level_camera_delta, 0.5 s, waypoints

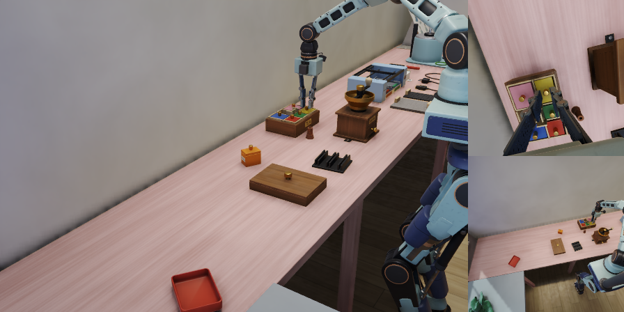R 277 638 1830, 0 100 0, 82 0 -57, 22. Base. Camera 1504, -1 43 90, 100 3 0

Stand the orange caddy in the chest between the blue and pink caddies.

R447462421500474500507 B500500500
